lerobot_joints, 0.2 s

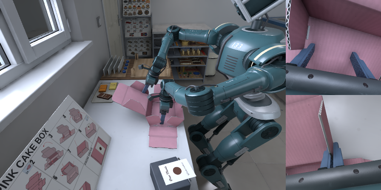R joints 94 29 -110 101 -118 68 -95, 530 -111 96, 44 -4 -90, -9 -100 1, 3. L joints 81 22 -106 99 -109 71 -102, 433 46 16, 13 -1 -99, -7 -100 0, 86. Torso joints 341. Base. Camera 512 782 641, 3 -84 -54, -100 0 -4
{"right_j1.pos": 93.5, "right_j2.pos": 29.2, "right_j3.pos": -110.0, "right_j4.pos": 100.6, "right_j5.pos": -117.7, "right_j6.pos": 67.5, "right_j7.pos": -94.6, "right_grip.pos": 2, "left_j1.pos": 80.9, "left_j2.pos": 21.7, "left_j3.pos": -105.8, "left_j4.pos": 98.8, "left_j5.pos": -109.2, "left_j6.pos": 70.9, "left_j7.pos": -101.6, "left_grip.pos": 78, "t1.pos": 341.2, "forward.pos": 0.0, "left.pos": 0.0, "turn_left.pos": 0.0}

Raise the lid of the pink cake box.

{"right_j1.pos": 93.6, "right_j2.pos": 29.5, "right_j3.pos": -110.0, "right_j4.pos": 102.3, "right_j5.pos": -116.8, "right_j6.pos": 68.6, "right_j7.pos": -93.2, "right_grip.pos": 0, "left_j1.pos": 79.5, "left_j2.pos": 21.5, "left_j3.pos": -106.5, "left_j4.pos": 97.4, "left_j5.pos": -110.8, "left_j6.pos": 69.1, "left_j7.pos": -101.5, "left_grip.pos": 77, "t1.pos": 339.7, "forward.pos": 0.0, "left.pos": -0.1, "turn_left.pos": 0.0}
